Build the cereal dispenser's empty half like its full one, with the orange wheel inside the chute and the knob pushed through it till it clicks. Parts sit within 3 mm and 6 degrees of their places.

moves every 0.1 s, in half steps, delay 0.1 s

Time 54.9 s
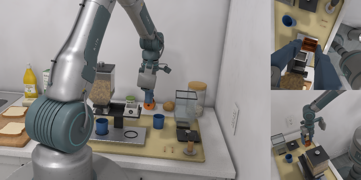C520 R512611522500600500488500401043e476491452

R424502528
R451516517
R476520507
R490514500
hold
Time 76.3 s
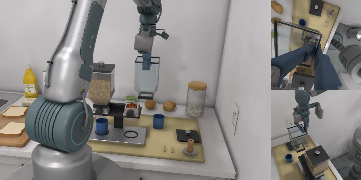C520 R510581529501600500487500401002e474488447

R427506460
R450516473
R475520485
R491512494
hold
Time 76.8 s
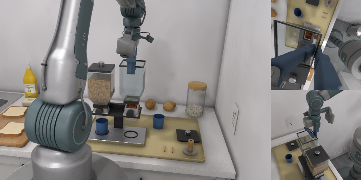C520 R497584522500600500487500401002e467484439

R498496497
hold
hold
R501504494
R503512493501498502500
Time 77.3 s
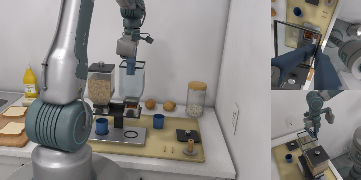C520 R497585522500600499487499401002e467484439

R501518494
R499518496
R498516497
R498510497
R499506496
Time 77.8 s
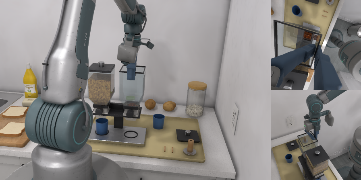C520 R497590521499600500488499401002e467484441

R498504494
R498502494
hold
hold
R498498497499500498514
hold
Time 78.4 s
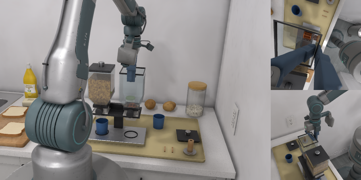C520 R497591521499600500488500401002e467484440

hold
hold
R499496496
R498494494
R497486492
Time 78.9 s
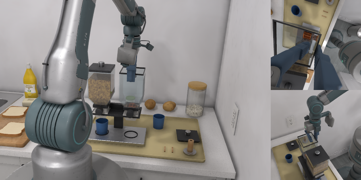C520 R497591521500600500488500401020e467484440

R498466494
R503444493
R519432489
R541432482500500500522
R573456476500498500500
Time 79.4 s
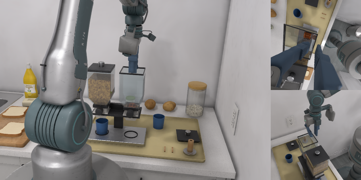C520 R501578519500600500488500401022e467482435

R595488476
R602524483
R599544493500498500500
R589562502
R582572509501498497500
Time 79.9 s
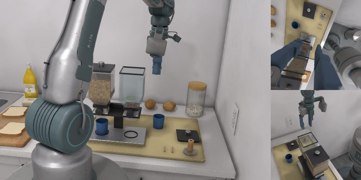C520 R527584516498600500490500401042e478487441

R573580515
R568584521501498497500
R563588525
R559590525501498497500
R555592528
